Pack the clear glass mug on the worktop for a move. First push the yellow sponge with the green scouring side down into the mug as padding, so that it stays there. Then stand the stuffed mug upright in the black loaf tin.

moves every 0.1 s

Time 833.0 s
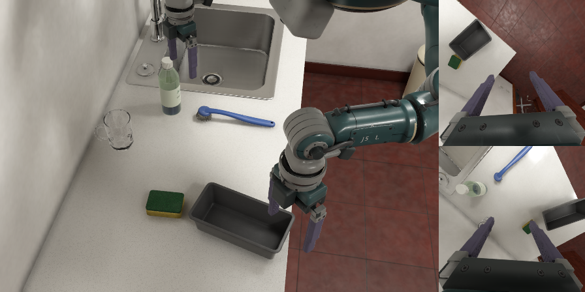C547 R476707508500600500557500418080e497645559 L529687373500600500558500418080e582627390

hold
R500500497500501500500
R499500491500503501500
R499500481499507503500
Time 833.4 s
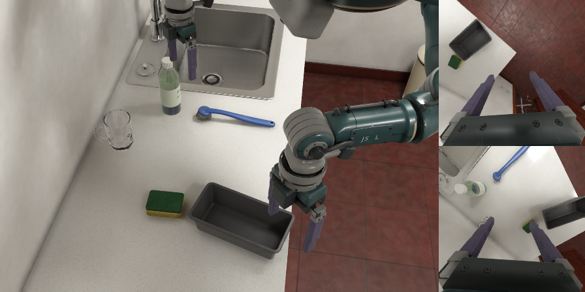C547 R476707506499600500555500416080e497646558 L529687373500600500558500418080e582627390

R498500470499511504500
R498500461499515505500
R497499456499517506500
R497499454498518507500
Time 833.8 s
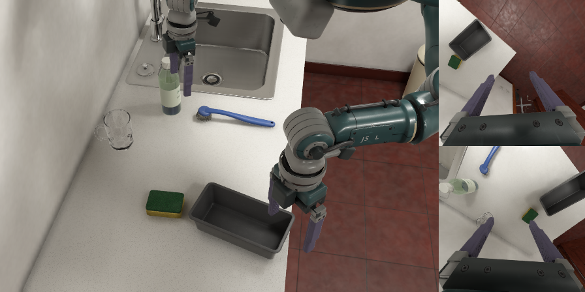C547 R475707491492600499537502407080e497653545 L529687373500600500558500418080e582627390

R497499454498517507500
R497500454498518507500
R497499453498518507500
R497499454498518507500
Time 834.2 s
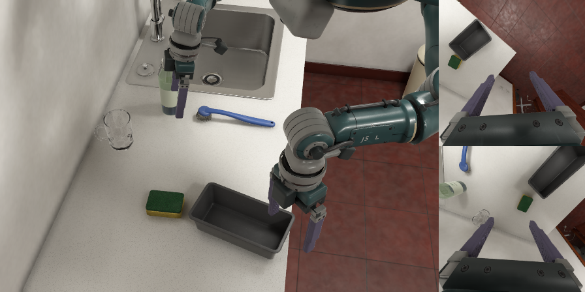C547 R473707472483599500512503401080e498657527 L529687373500600500558500418080e582627390

R496499454498517506500
R497499458498516506500
R498499463498514505500
R499499473499510504500
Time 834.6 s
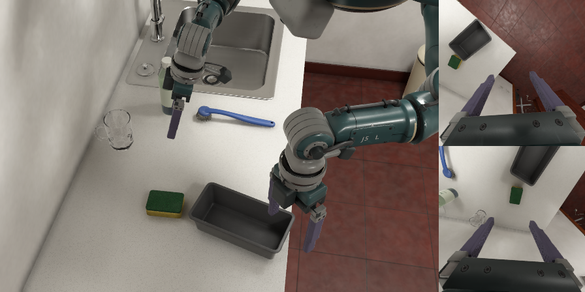C547 R472707457476597503491501400080e501655510 L529687373500600500558500418080e582627390

R498500483499506503500
R499500491499503502500
hold
R500500499
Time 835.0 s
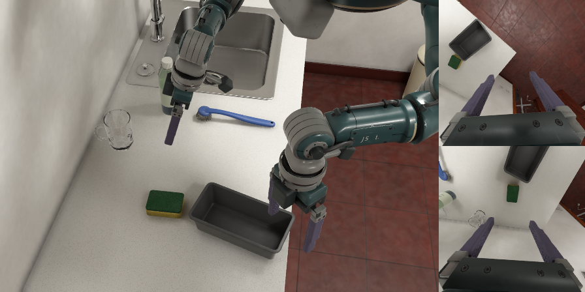C547 R472707453474597503487500401080e502654504 L529687373500600500558500418080e582627390

hold
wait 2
R500503500 L500503500
R500507500e499506500 L500507500e500507500
R500513500e498513500 L500513500e500513500
